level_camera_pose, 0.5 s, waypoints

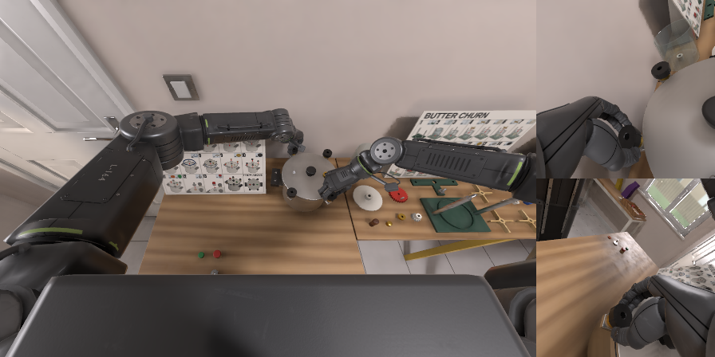R 203 514 257, 2 100 1, -98 2 -20, 26, tips 11 21 104, 20 61 105, 5 59 105, -8 33 55, -18 33 49. L 94 514 445, -2 100 -1, -60 -2 -80, 26, tips 13 -22 104, 19 -62 105, 5 -61 105, -8 -34 54, -18 -33 49. Base. Head 0 58. Camera 679, 0 85 53, 100 0 0
R551629314502600501402502480026t500500500i500500500m500500500r500500500l500500500 L524629361498600499440498420026t500500500i500500500m500500500r500500500l500500500 B500500500 E500500

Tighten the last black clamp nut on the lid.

R551628314500600500424500565010t501505499i500497499m500497499r500500498l501501498 L524628362500600500400500497011t500496499i500503499m500503499r500500497l501500499
